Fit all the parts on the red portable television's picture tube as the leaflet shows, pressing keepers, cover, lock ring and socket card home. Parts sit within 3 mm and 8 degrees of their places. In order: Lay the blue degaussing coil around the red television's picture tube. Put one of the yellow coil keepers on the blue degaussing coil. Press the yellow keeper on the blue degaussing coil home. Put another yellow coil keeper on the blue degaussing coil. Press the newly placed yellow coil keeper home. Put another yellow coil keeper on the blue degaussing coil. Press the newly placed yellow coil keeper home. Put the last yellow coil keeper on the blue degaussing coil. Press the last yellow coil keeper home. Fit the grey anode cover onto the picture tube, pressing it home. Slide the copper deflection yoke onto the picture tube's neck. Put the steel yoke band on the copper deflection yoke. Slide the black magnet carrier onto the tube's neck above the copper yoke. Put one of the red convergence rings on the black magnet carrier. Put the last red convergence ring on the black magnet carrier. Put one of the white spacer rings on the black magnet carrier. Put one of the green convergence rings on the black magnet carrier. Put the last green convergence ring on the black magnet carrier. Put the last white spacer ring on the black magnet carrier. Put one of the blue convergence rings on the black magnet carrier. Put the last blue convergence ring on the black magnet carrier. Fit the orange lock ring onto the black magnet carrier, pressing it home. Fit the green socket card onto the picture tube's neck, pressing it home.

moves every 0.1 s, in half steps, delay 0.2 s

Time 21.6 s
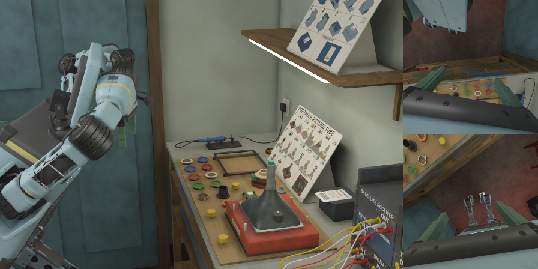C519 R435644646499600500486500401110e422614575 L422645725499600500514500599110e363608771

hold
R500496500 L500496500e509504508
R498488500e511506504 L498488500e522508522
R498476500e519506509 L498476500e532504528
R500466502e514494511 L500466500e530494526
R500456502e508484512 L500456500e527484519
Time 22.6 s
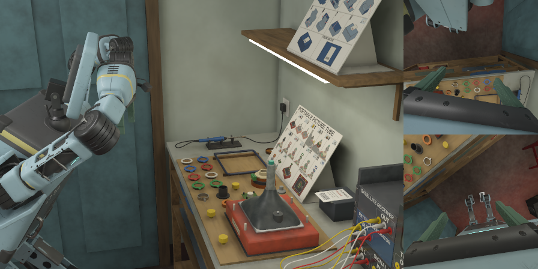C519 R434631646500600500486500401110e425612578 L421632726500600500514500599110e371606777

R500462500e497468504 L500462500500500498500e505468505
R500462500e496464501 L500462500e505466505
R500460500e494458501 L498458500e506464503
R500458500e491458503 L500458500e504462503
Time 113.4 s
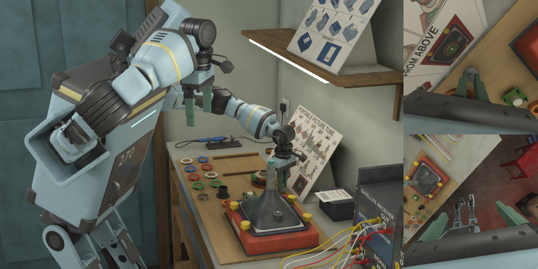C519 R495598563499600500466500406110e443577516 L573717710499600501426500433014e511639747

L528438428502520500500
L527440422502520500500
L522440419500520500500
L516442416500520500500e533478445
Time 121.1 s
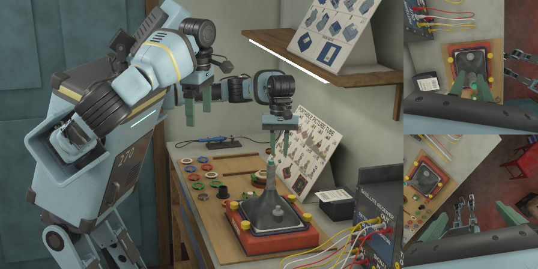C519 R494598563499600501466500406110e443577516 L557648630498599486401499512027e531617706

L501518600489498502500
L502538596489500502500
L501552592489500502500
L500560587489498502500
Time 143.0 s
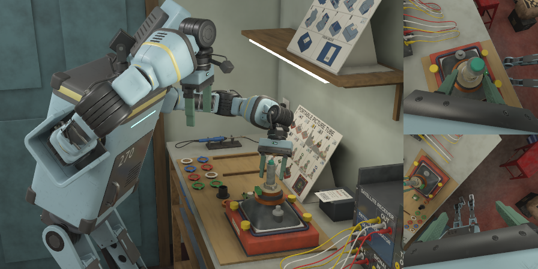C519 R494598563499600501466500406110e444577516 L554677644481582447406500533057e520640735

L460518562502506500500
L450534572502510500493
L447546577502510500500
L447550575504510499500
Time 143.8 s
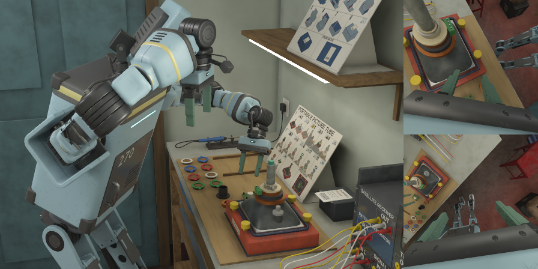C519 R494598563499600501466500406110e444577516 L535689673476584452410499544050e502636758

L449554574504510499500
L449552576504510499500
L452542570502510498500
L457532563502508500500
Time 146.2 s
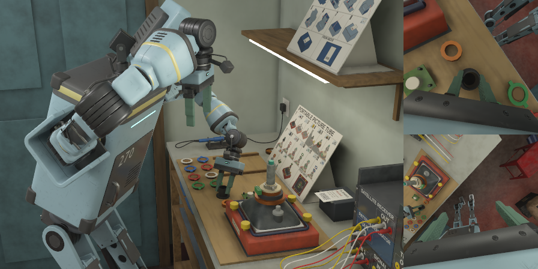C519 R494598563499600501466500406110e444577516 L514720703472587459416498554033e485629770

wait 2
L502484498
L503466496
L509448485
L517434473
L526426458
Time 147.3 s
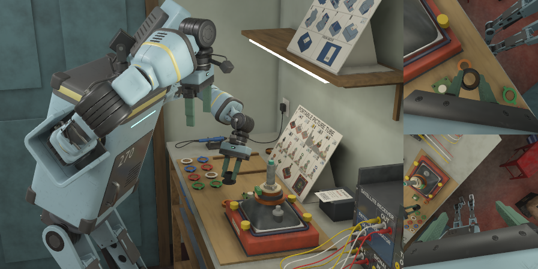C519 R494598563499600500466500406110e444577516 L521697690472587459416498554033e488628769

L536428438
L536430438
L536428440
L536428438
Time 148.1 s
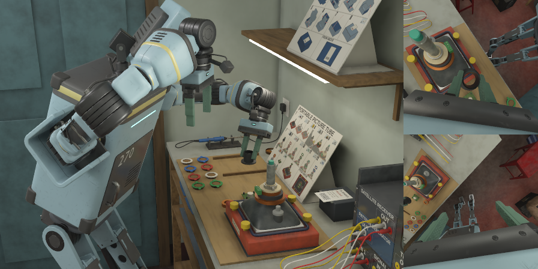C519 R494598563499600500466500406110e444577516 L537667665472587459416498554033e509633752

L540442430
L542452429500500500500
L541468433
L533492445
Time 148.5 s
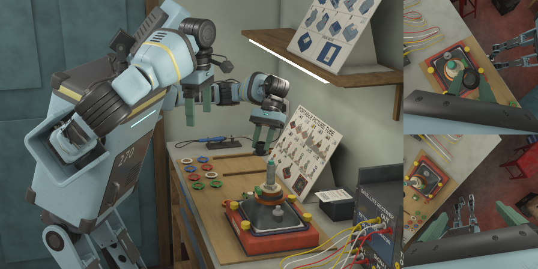C519 R494598563499600500466500406110e443577516 L546653650472587460416499555033e521630736

L521510463
L512518482
L503518494
L500512500
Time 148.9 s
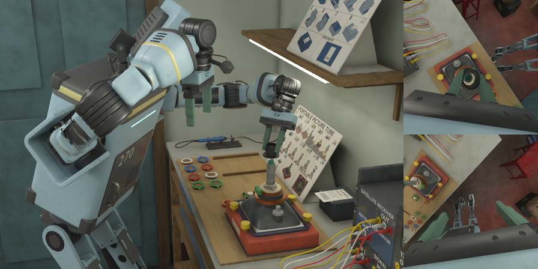C519 R495598563499600500466500406110e443577516 L552652639472587460416498555033e527629723

hold
hold
hold
L500506500
L498512500
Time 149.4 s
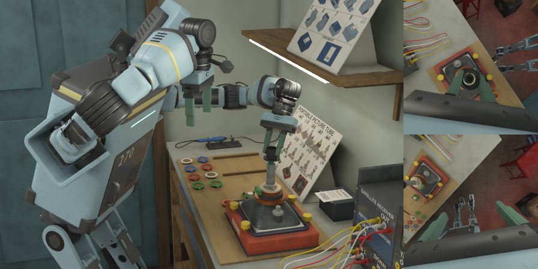C519 R494598563499600500466500406110e443577516 L552654639472587460416499555033e527630722

L498514502
L500510502
L500506500
hold
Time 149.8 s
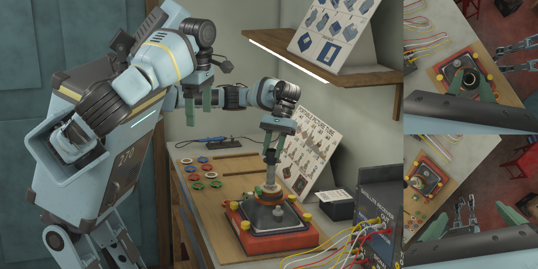C519 R495598563499600501466500406110e443577516 L552657639472587460416499554033e527631723

hold
hold
L500502500498502500500
L500504500
L500504500
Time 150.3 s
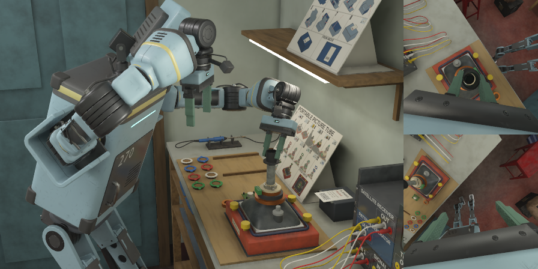C519 R494598563499600501466500406110e443577516 L552657639472587460416499555033e527631723

L500504500
L500506500
L500508500
L500508500
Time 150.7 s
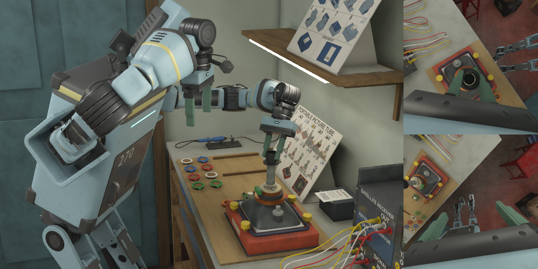C519 R494598563499600501466500406110e443577516 L552658639472587459417499555033e526632723

L500508500
hold
hold
hold
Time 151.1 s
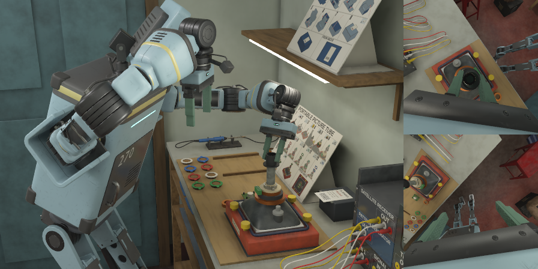C519 R494598563499600501466500406110e443577516 L552660639472587459417499555033e526633723

L500518500
L500538500
L500554502
L500556500
L500548500
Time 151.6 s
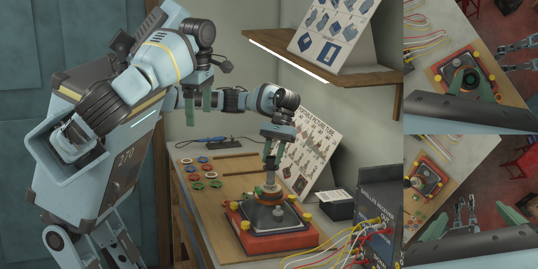C519 R494598563499600501466500406110e443577516 L552664639472587459417499555033e526634724

L500534500
L500522502
L500512500
L500504500
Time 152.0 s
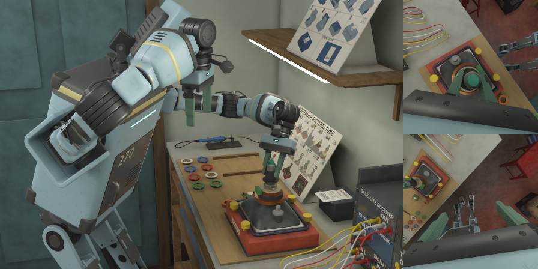C519 R495598563499600501466500406110e443577516 L552675639472587459417499555033e524639724

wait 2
L500500500
L500502500
hold
L500502498
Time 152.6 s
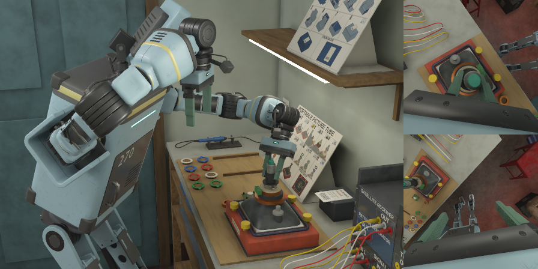C519 R494598563499600501466500406110e443577516 L552676639472587459417499555033e524640724

hold
hold
hold
L500500500500500500515
hold
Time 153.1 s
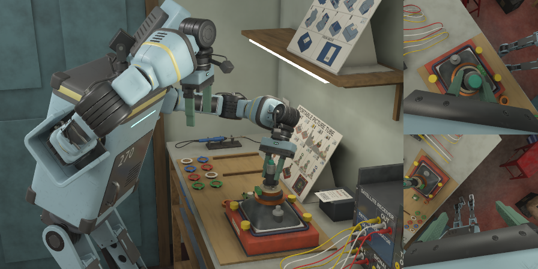C519 R494598563499600501466500406110e443577516 L552677639472587459417499555033e524640724

hold
hold
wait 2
L504486509
L507470516
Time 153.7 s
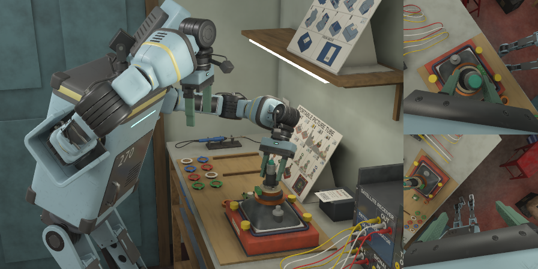C519 R494598563499600501466500406110e443577516 L552677639472587459417499555048e524640724

L512456523
L513454529
L508468544
L498492563
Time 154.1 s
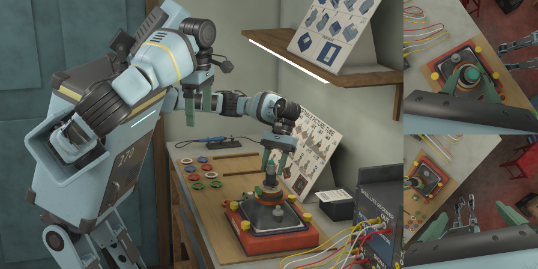C519 R494598563499600501466500406110e443577516 L553671642472587459417499555048e524637726

L490508584e466492569
L484516595500500500520e456490579
L479524598
L473530597
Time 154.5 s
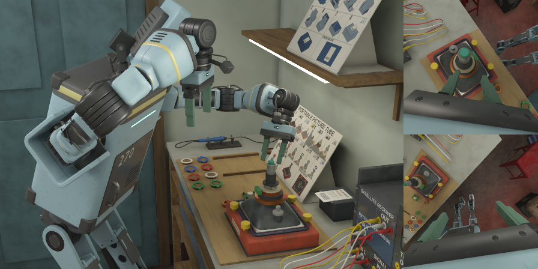C519 R495598563499600501466500406110e443577516 L553667655472587459417499555048e520635736

L469534596
L466536593
L463540589
L459542588
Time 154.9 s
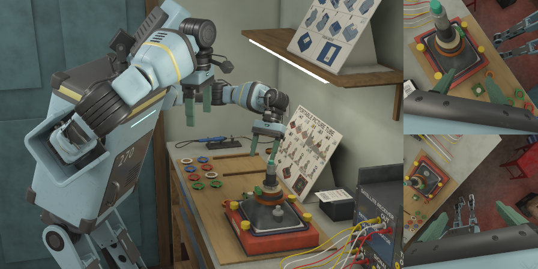C519 R495598563499600501466500406110e443577516 L547674677472587459416500555068e508633753

L455542585
L452542582
L448544580
L445544577
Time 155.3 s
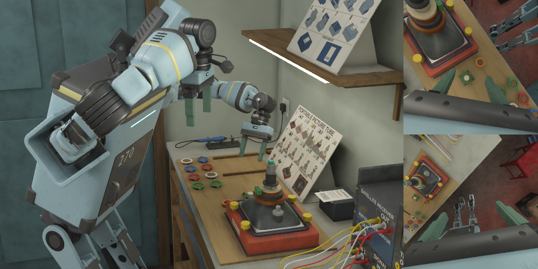C519 R494598563499600501466500406110e443577516 L538683696472587459417500555068e493628766

L441544574502500502500
L437544573
L434542569
L430540566e451462513
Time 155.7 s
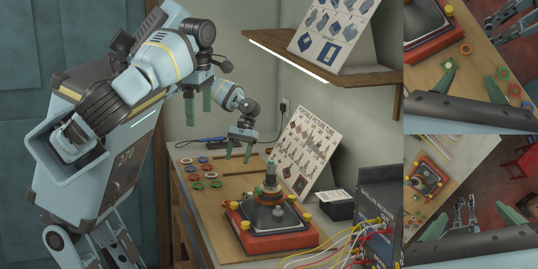C519 R494598563499600501466500406110e443577516 L526692713472587459417499555068e480618773

L427538563
L425538561
L420536558
L418534554
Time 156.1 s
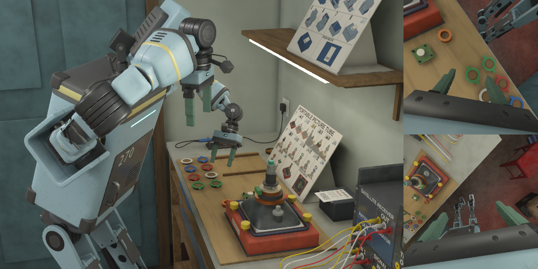C519 R494598563499600501466500406110e443577516 L511701728472587459416499555068e469609776

L422530548
L432526538
L450522525e482494501
L469518514
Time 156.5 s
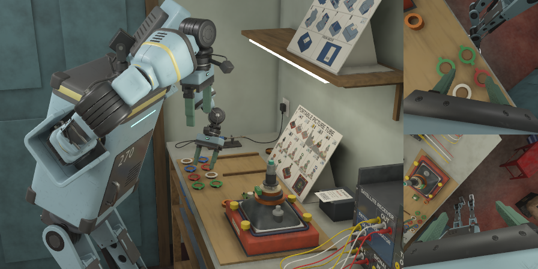C519 R494598563499600501466500406110e443577516 L493709740472587459417499555068e461602776

L484508507
hold
L500500500
hold
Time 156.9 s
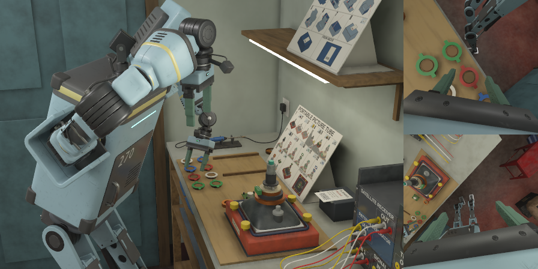C519 R494598563499600501466500406110e444577516 L485712744472587459416499555068e459601776

L500502498
L499510496
L497520493
L499528494
L499530496
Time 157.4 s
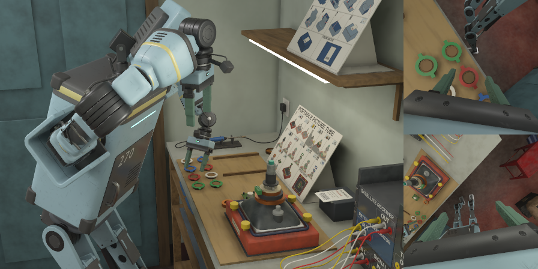C519 R494598563499600501466500406110e444577516 L485713743472587459417499555068e459602776

L498528500
L500522500
L500512500
hold
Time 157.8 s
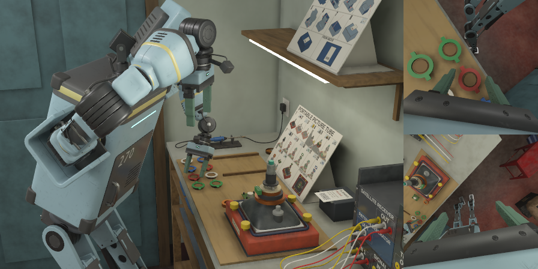C519 R495598563499600501466500406110e444577516 L484720743471587459417499555068e463606777

hold
L500500500500500500460
L500500500500500500460
L500500500500500500460
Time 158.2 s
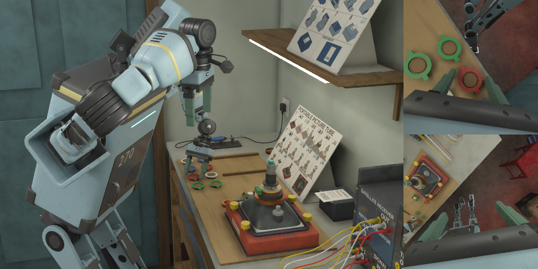C519 R494598563499600501466500406110e444577516 L484721743471587459417499555068e464607777

L500500500500500500460
L500500500500500500490
L500500500500500500490
L500500500500500500490
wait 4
L505486493
L514472482
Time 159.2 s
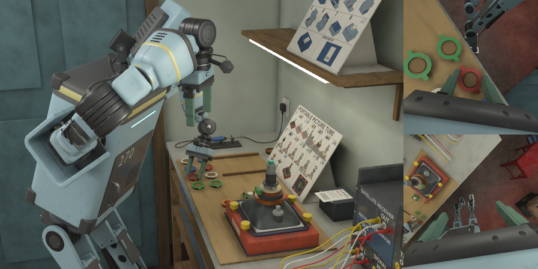C519 R494598563499600501466500406110e444577516 L484721743471587459417499555051e464607777

L526460462
L538454442
L544450429
L549448424
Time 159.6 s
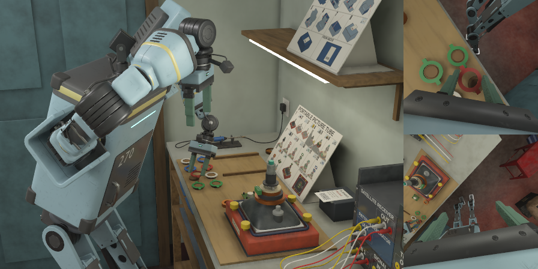C519 R494598563499600500466500406110e444577516 L489715737471587459417498555051e463605776

L550446422
L550444420
L550444422
L549442424
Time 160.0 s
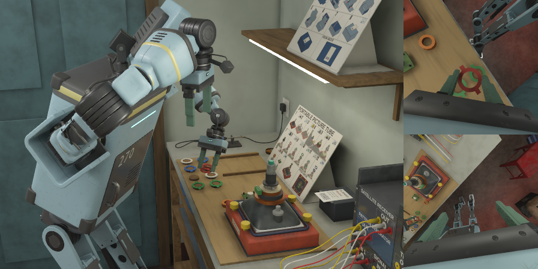C519 R494598563499600500466500406110e444577516 L499703720471587460417498555051e466605776

L549442424
L549442424
L549442424
L549442424
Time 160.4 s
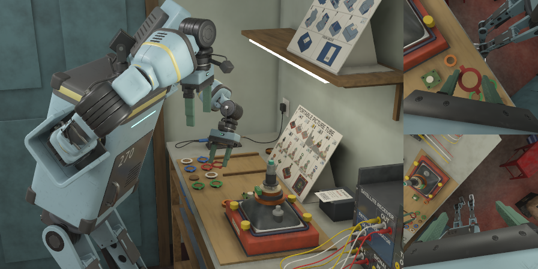C519 R494598563499600500466500406110e444577516 L510690703472587460417498555051e474612775

L549442424
L549442424e576546455
L549442424
L550444422
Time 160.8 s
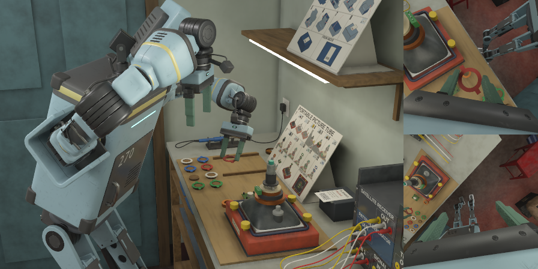C519 R494598563499600500466500406110e444577516 L521677686471587460417498555051e487624770

L550448420
L550448420
L550450418
L553454416
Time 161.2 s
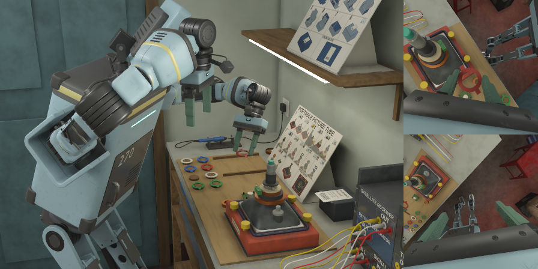C519 R495598563499600500466500406110e444577516 L533665669471587460417498555051e505632756

L553462416
L553472416
L549486424e540488420
L541504437
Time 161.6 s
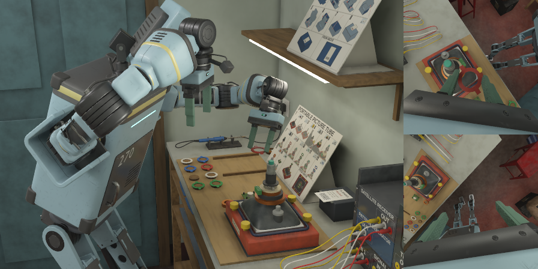C519 R494598563499600500466500406110e444577516 L544655650471587460417498555051e520633737

L526524462
L511544486
L502548498
L500548500
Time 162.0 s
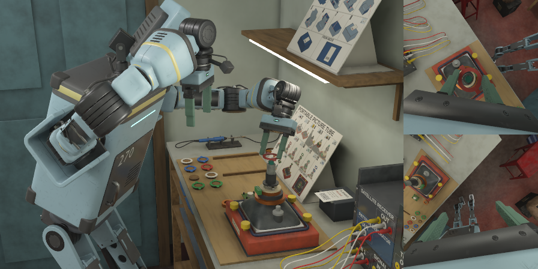C519 R495598563499600501466500406110e443576516 L552658639471587460417498555051e526633722

L500544500
L500536500
L500520502
hold
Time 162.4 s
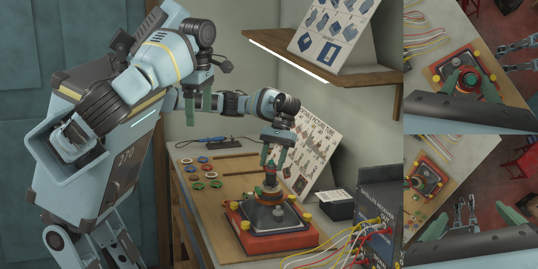C519 R494598563499600501466500406110e443576516 L552668639471587460417498555051e525637723

hold
hold
L500502500498500500500
hold
L500504500
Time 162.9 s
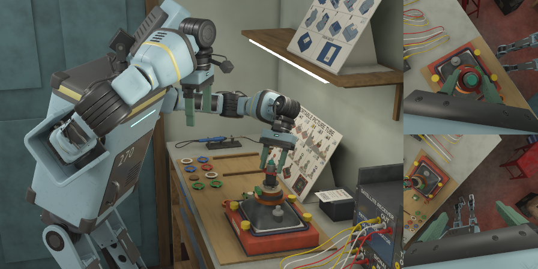C519 R494598563499600501466500406110e443576516 L552669639472587460417498555051e525638723

L498504498
L498506498
L500508500
L500508502
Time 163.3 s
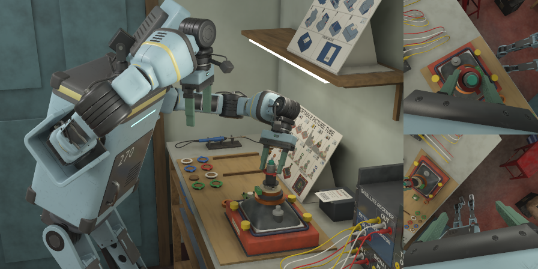C519 R494598563499600500466500406110e443576516 L552670639472587459416499555051e525639723

L500508500
hold
L500502500
hold
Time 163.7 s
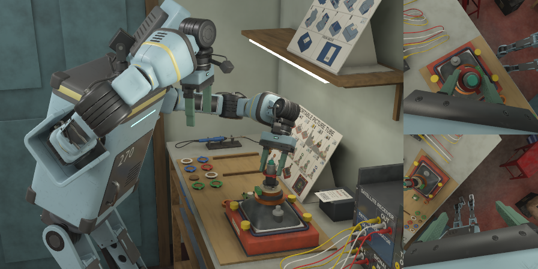C519 R494598563499600500466500406110e443576516 L552672639472587459417499555051e524639724

hold
L500514500
L500528500
L500530500
L502524500
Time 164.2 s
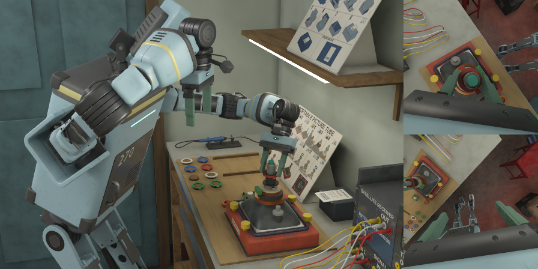C519 R494598563499600500466500406110e443576516 L552673639472587459417499555051e524640724

L500516500
L500508500
L500504500
hold
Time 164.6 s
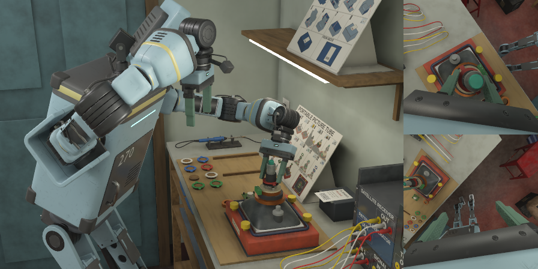C519 R495598563499600500466500406110e443576516 L552679639472587459417499555051e524642724

hold
L500502500500500500515
hold
hold
hold
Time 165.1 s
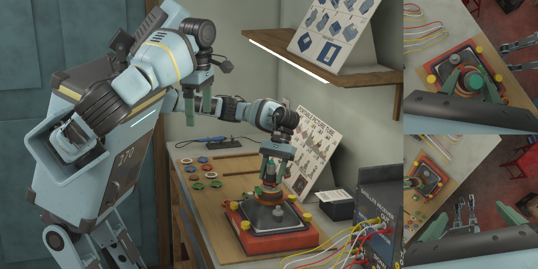C519 R494598563499600500466500406110e443576516 L552679639472587459417499555051e523643724

hold
hold
L505486507
L509472516
L512458523
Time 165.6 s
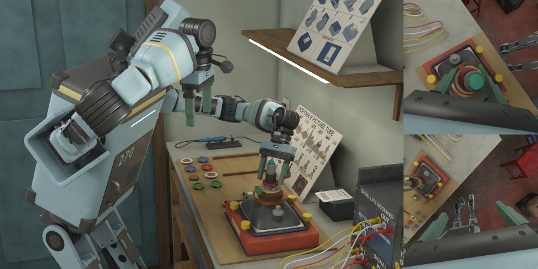C519 R494598563499600501466500406110e443576516 L552679639472587459417499555066e523643724

L511454529
L504468544
L492488562
L485506581
